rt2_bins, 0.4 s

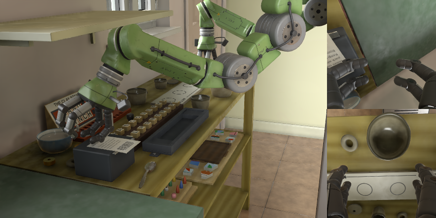R 423 -248 100, 0 0 -100, 0 100 0, 126, tips 18 -74 147, 18 74 147, -18 74 147, -18 -74 147. L 463 610 120, 35 43 -83, 16 84 51, 47, tips 18 32 131, 18 -32 131, -18 -32 131, -18 32 131. Base. Camera -67 1275 453, 40 -86 -31, -91 -41 -3

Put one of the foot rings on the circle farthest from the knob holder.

0 128 128 128 128 128 128 0 128 128 128 128 128 128 128 128 128 128 128 128 158 116 121 100 98 170 159 128 128 128 128 128 128 128 128 128 128 128 128 128 128 128
